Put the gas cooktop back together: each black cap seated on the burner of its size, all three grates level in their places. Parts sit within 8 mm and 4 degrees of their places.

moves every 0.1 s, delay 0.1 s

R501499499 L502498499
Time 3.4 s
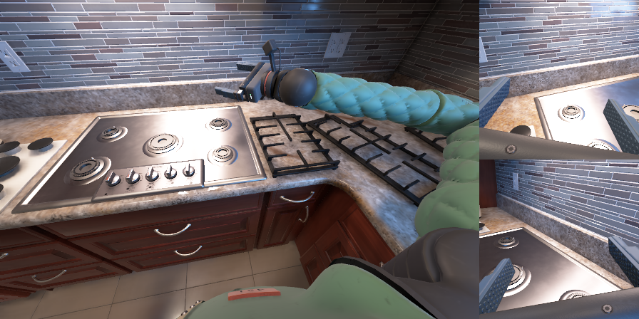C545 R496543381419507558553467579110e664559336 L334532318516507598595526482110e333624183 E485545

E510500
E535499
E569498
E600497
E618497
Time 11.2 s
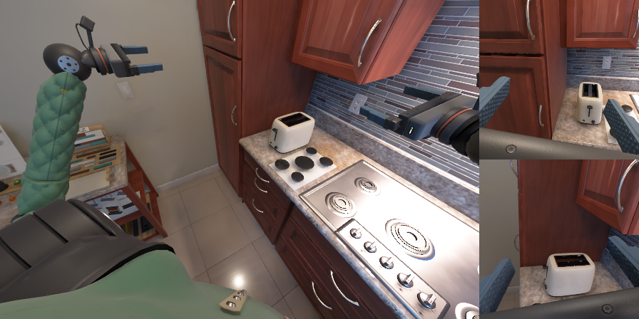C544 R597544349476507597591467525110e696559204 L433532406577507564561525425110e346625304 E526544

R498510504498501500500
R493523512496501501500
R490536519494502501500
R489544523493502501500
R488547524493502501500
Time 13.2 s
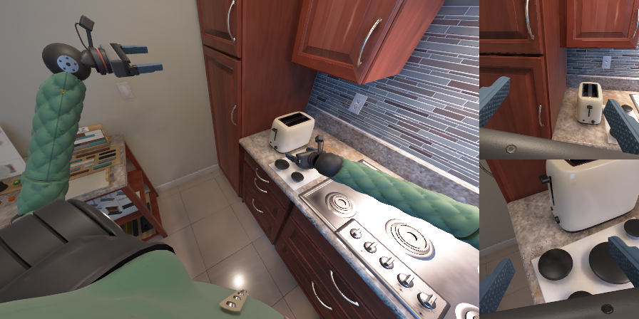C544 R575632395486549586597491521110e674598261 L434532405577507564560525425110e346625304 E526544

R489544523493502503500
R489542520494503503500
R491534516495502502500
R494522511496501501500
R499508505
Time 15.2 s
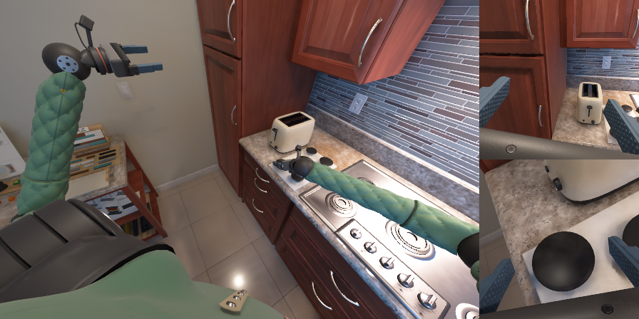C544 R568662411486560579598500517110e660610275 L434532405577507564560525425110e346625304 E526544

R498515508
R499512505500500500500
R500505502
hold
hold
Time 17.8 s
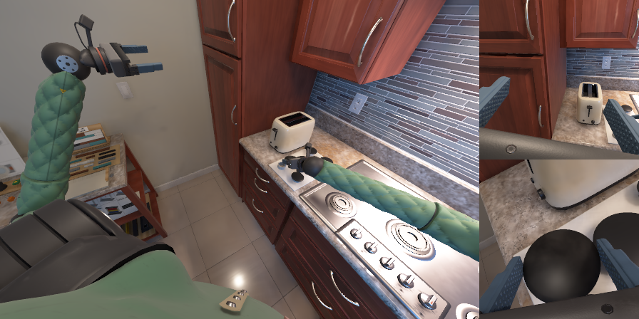C544 R578653403492560580599501510085e668606266 L434532405577507564560526425110e346625303 E526544

R538495462500507500500
R538496463500507500500
R539497462500507500500
R539499460500507500500
R538501461500507500500
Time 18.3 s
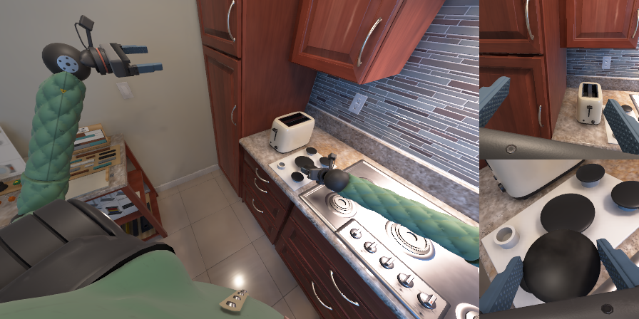C544 R598651384502560580600501497085e679604245 L433532405577507564560525425110e345625304 E526544

R539502461500507500500
R537505462500507500500
R537508463501507500500
R535514464500506500500
R532517468500506500500
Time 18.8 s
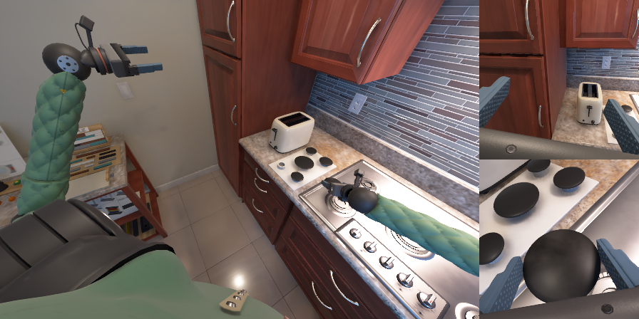C544 R618654364512560579599501484085e686600221 L433532406577507564560526425110e345625304 E526544

R525516475500505500500
R517512483
R508505491500501499500
hold
hold
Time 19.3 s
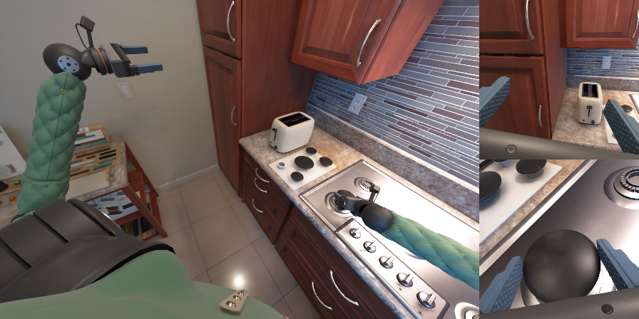C544 R629662353518560578597500478085e687599208 L433532406577507564560526425110e345625305 E526544

hold
R500507499
R499515499
R499519499
R500517499
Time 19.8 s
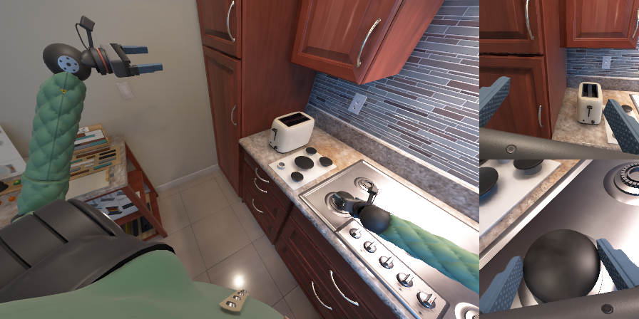C544 R629665353518560578597500478085e687601208 L433532406577507564560525425110e345625304 E526544

R500513499
R500508498
hold
hold
hold
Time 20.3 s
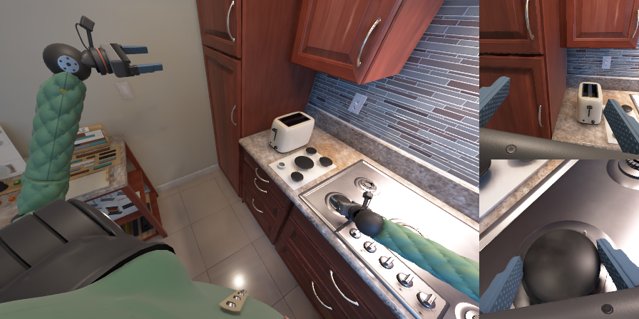C544 R628672353518560578597500478085e686604209 L433532406577507564560525425110e345625304 E526544

R501499499
R501499499500500500517
hold
hold
hold
R500497498
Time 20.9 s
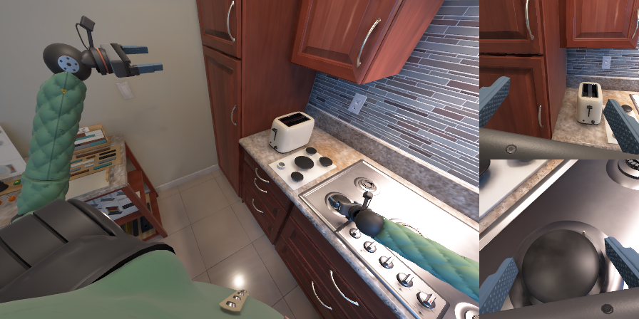C544 R629672353518560578597500478102e686604209 L433532406577507564560526425110e345625305 E526544

R499487497
R496476498501500500493
R488468505501498500500
R478465513500496500488
R469468522500494500500
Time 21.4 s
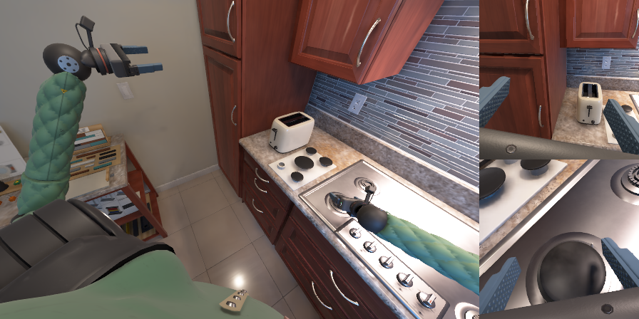C544 R625662355517559579598500480090e687601210 L433532406577507564560526425110e345625305 E526544

R463473528500493500500
R459483531500492501500
R458492532501491500500
R457498532501491500500
R458502531501492500500
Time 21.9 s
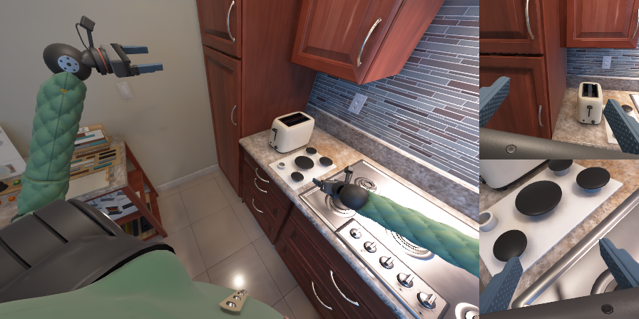C544 R604652371505559580600500494090e684603229 L433532406577507564560525425110e345625304 E526544

R459507529500492500500
R461511528500492500500
R471510521501494500500
R480507514501496501500
R491503506
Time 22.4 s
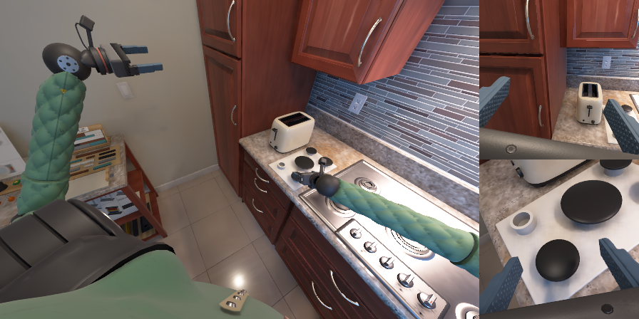C544 R585657385495559581600500506090e675609249 L434532406577507564560525425110e346625304 E526544

R498499500500499500500
hold
hold
R500506502
R500513505
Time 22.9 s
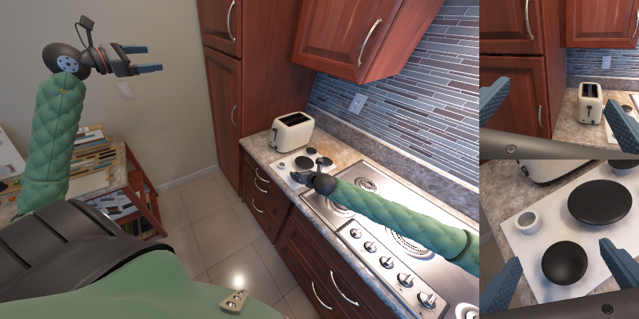C544 R584658387493559581600500508090e674610251 L434532405577507564560526425110e345625304 E526544

R500517507
R500518507
R500516505
R500512503
R500506501
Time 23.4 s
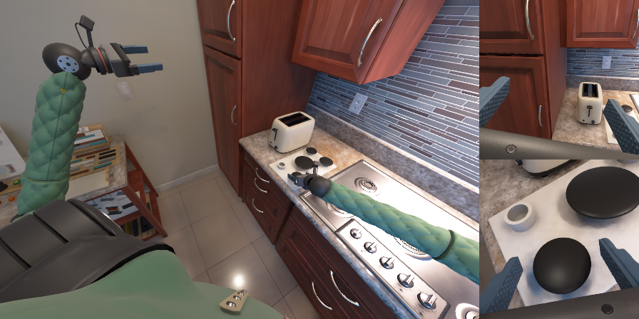C544 R584668391493559580600500508090e671614253 L434532405577507564560525425110e345625304 E526544

hold
hold
R501499499500500500460
R501499499500500500460
R501498499500500500460
R500498499500500500460
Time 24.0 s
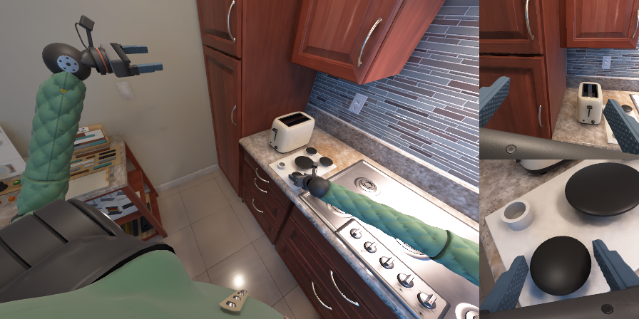C544 R584669391493559580600500508067e670615254 L434532405577507564560525425110e346625304 E526544

R500498499501500500490
R500498498501500500490
R501497498500500500490
R501491498
R500484499
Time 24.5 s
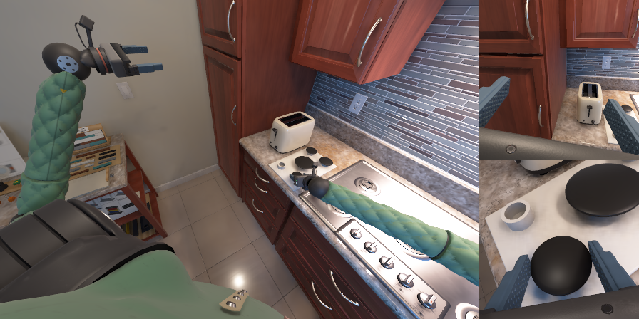C544 R584668391494559581600500508067e670615254 L434532405577507564560525425110e345625304 E526544

R500477499
R500474498
R501477498
R501482499
R500490499
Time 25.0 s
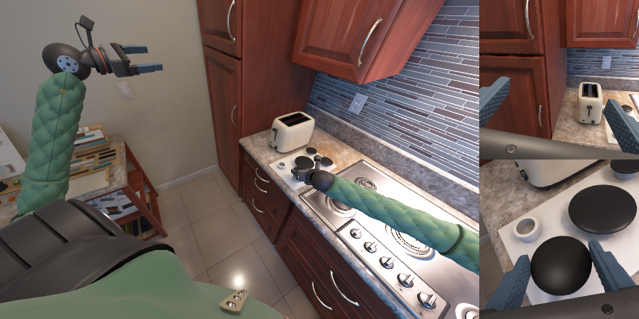C544 R584658391494559581600500508067e673609255 L434532405577507564560525425110e346625304 E526544

hold
hold
hold
R513495497500502500500
R528492495500504500500
R541490494501506500500
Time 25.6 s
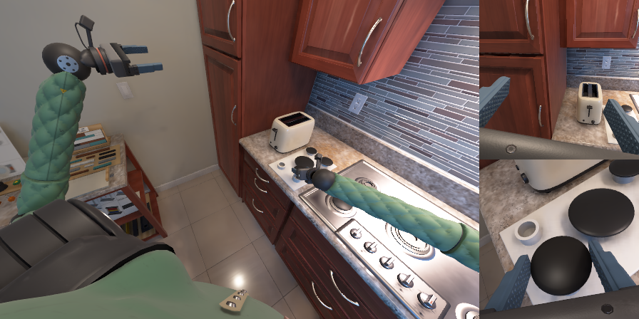C544 R586656391495559580600500507067e674608254 L434532405577507564560525425110e346625304 E526544

R550490493501507500500
R555492492500507500500
R557493492500508500500
R557494492500509500500
R556495493500508500500
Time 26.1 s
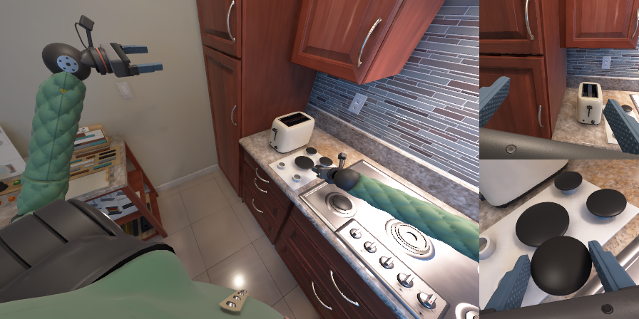C544 R611652388505559581600500494067e681601241 L434532405577507564560526425110e345625304 E526544

R556497493500508500500
R555499492500508500500
R557501491501508500500
R555501492501508500500
R556503492500508500500
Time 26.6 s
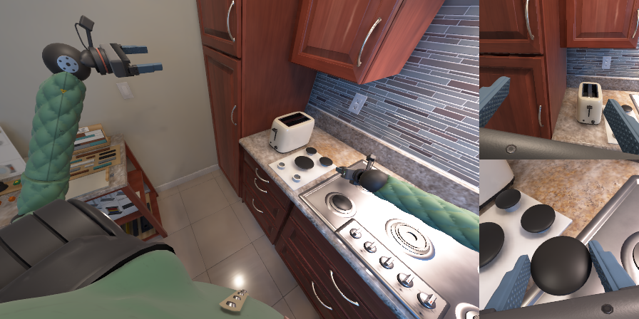C544 R641652384516559579598500480067e686596228 L433532406577507564560525425110e345625304 E526544

R555505492500508500500
R553511492500508499500
R549518493500507499500
R539522494500506500500
R526522495501504500500
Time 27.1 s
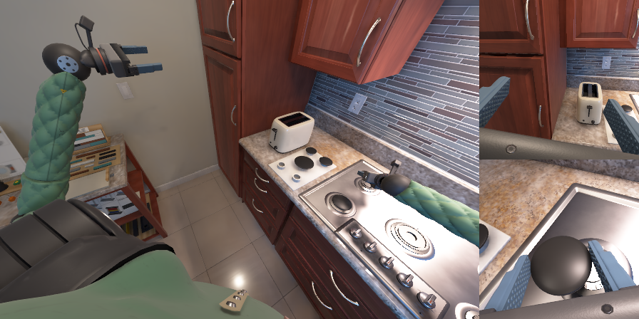C544 R670657381528559576594500466067e688594221 L433532406577507564560525425110e345625304 E526544

R514520496
R506517498
R500514498
R499511499
R499508499
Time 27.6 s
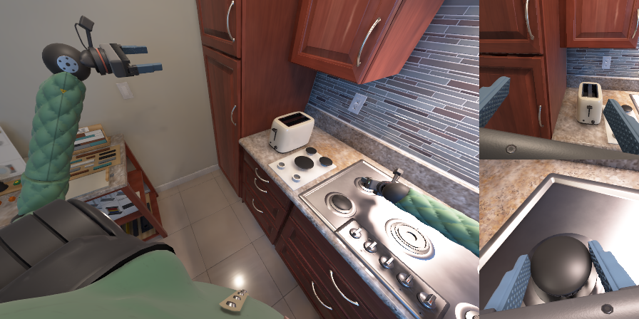C544 R677668380530558575593500462067e686599220 L433532406577507564560525425110e345625304 E526544

R500506498
R501504498
hold
hold
E498500
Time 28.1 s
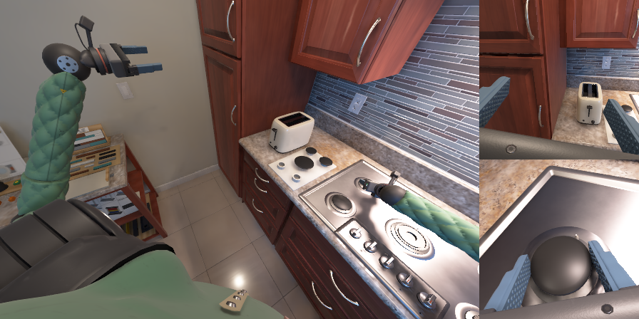C544 R677672380530558575593500463067e686601220 L433532406577507564560525425110e345625304 E526544

E485500
E459500
E426500
E394500
E368500
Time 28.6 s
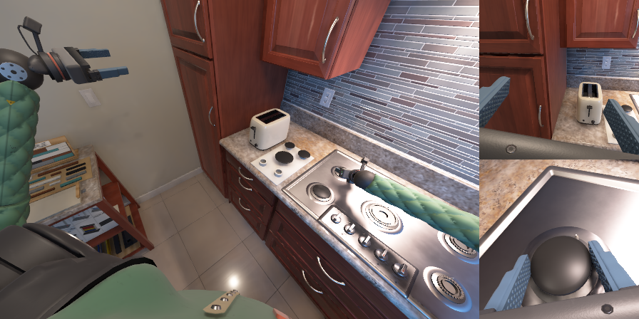C544 R645672411515558580598500481067e684601256 L400532389563507577574525438110e333625272 E515544

E352500
E347500
E354500
E371500
E399500
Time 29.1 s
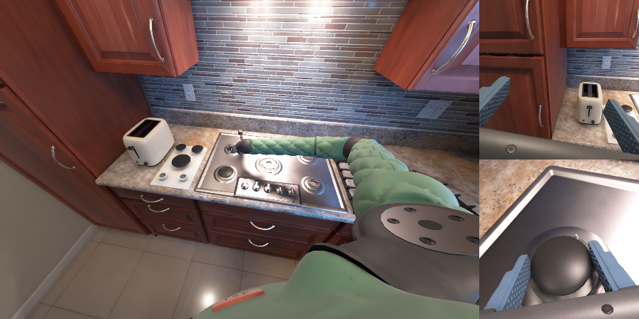C544 R477672457455558568583500555067e613601374 L317532271491507599596525507110e351625141 E470544

E434500
hold
hold
hold
hold
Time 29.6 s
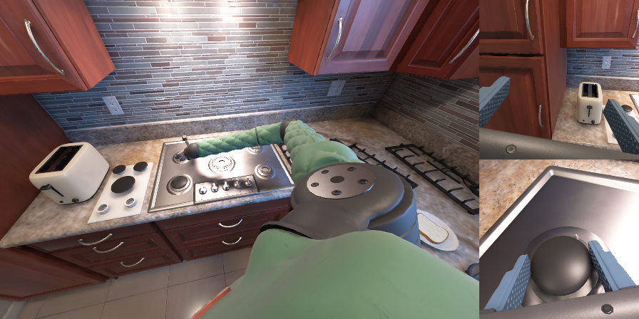C544 R412672440437558552564500577067e566601399 L313532215462507592590525535110e383625100 E454544

hold
hold
R501499500500500500517
hold
hold
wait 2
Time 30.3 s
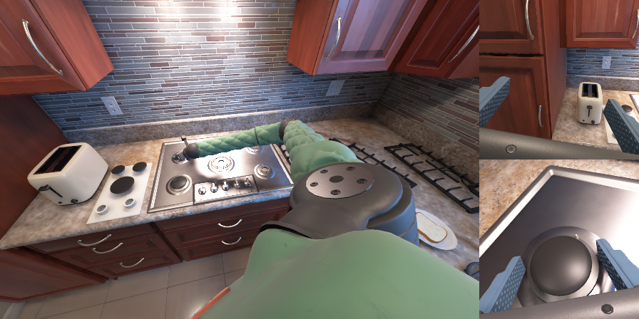C544 R411672439437558552564500577084e566601399 L313532215462507592590525535110e383625100 E453544

R502491498
R503479496500500500509
R496469492
R484464485500500500505
R471466479500499500500
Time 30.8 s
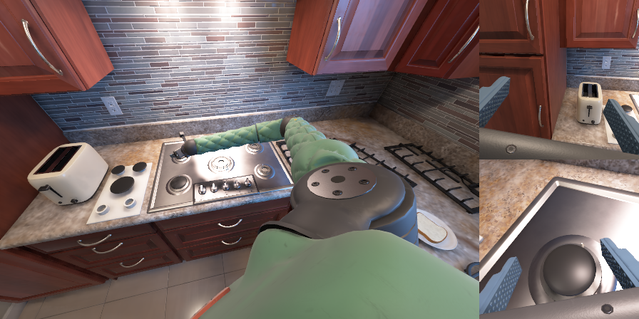C544 R410663437437558552564500577098e567598400 L313532214462507592590526535110e383625100 E453544

R463472475
R458480472500499500500
R457489471500499500500
R456496470500498501500
R456501469
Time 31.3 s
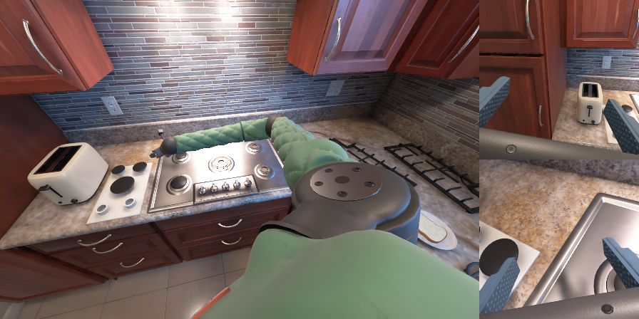C544 R388652423436558550562500578098e550598402 L313532215462507592590525535110e384625100 E453544

R457506471
R458509471500499500500
R466511476
R477509483500499500500
R487505490
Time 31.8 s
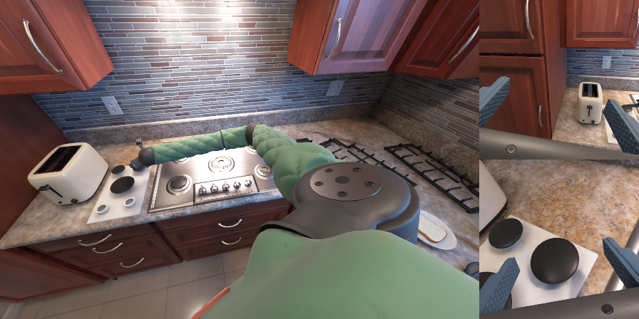C544 R367657409435558549561500580098e528605399 L314532215462507592590525535110e384625100 E453544

hold
R501499499
hold
hold
R500503502
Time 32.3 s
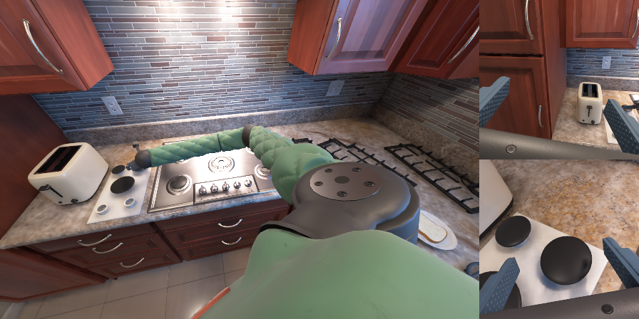C544 R364658407435558549560500580098e524607397 L314532215462507592590526535110e384625100 E453544

R498510506
R496516507
R495518507
R494516506
R495513505
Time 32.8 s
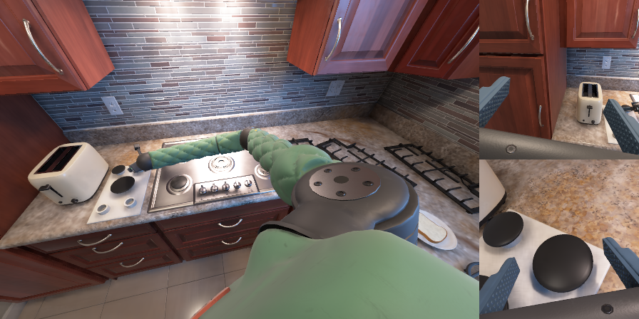C544 R362666410435559549560500580098e522609396 L314532215462507592590525535110e384625100 E453544

R497508503
hold
hold
R502498500500500501460
R502499500500500501460
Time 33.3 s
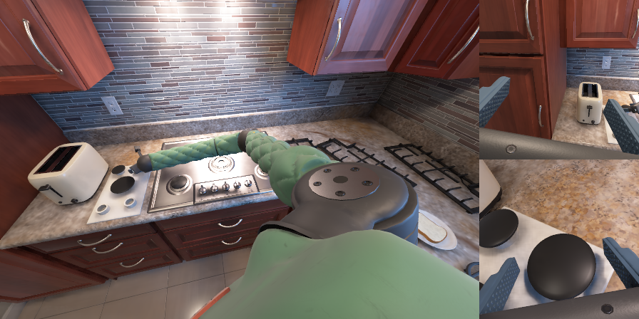C544 R360669411435558549560500580098e520611395 L314532215462507592590525535110e384625100 E453544

R501499500500500500460
R501499500500500500460
R501498500500500500490
R502498500500500500490
R502497500500500500490
R502491500
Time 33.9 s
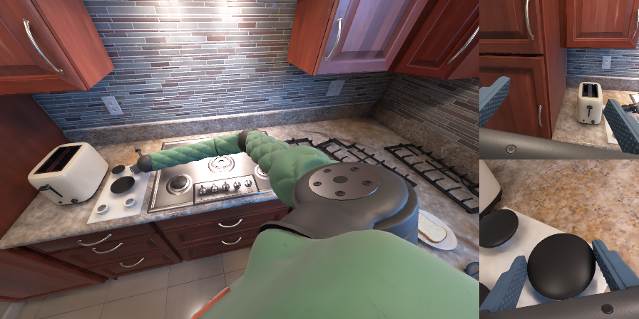C544 R360669411435558549560500580075e520611395 L314532215462507592590525535110e384625100 E453544

R501483500
R501476500
R502473500
R502476500
R501483500
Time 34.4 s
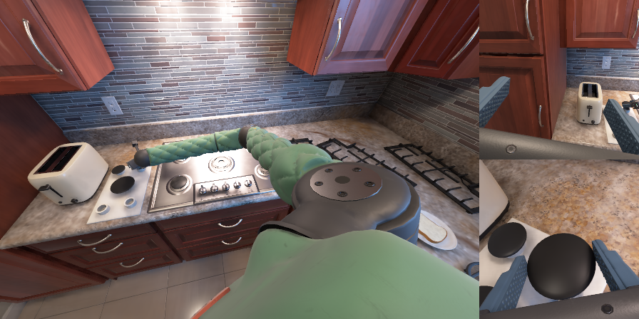C544 R360659412435558549560500580075e521607397 L314532215462507592590525535110e384625100 E453544

R501490500
hold
hold
R503498500
R513495503500501500500
R526492508500503500500
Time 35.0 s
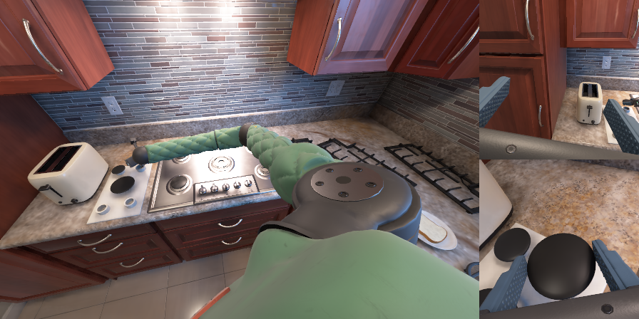C544 R361656411435558549560500580075e521605397 L314532215462507592590525535110e384625100 E453544

R541490513500506501500
R550490516500507501500
R554492517500507500500
R553495517500508500500
R553496517501508500500
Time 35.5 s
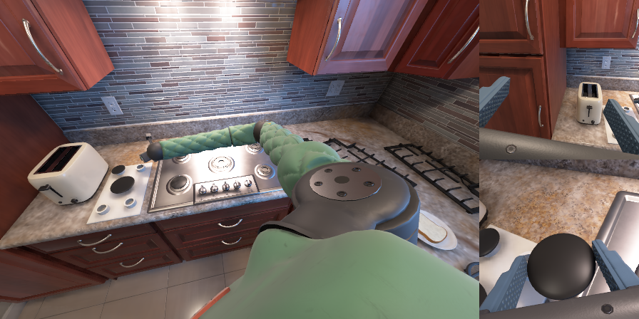C544 R381652418440558555568501573075e540603401 L314532215462507592590526535110e384625100 E453544

R554495518500508500500
R556495518500508500500
R556496517500508500500
R556495517500508500500
R554495517500508500500
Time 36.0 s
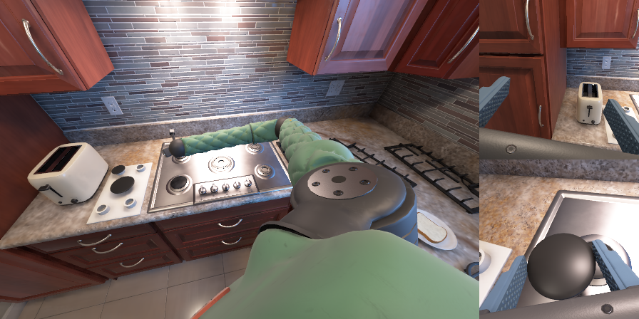C544 R410651427449558563578500563075e563598401 L313532214462507592590525535110e384625100 E453544

R554496518500508500500e536486497
R553498517500508500500e534485496
R556498517500508499500
R555498516500508500500
R555499517500508500500
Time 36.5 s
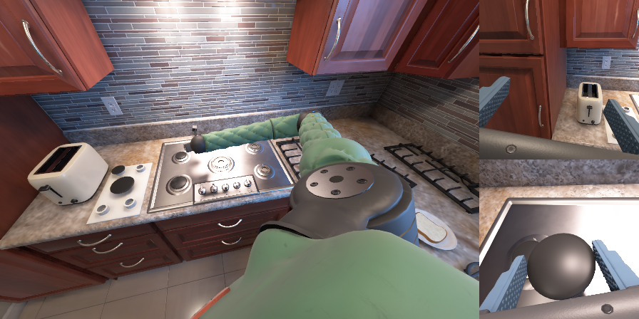C544 R438650436459558570586500551075e585590398 L313532214462507592590526535110e383625100 E453544

R556499517500508500500
R555500517500508500500
R555500517501508500500
R555501517500508500500
R555501516500508500500
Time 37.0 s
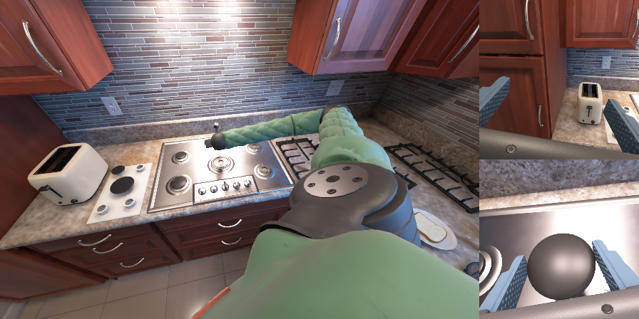C544 R467650445469558576593500538075e604581392 L313532215462507592590526535110e383625100 E453544

R555502516500508500500
R555502516500508500500
R554502516500508499500
R554502516500508499500
R555502516500508500500
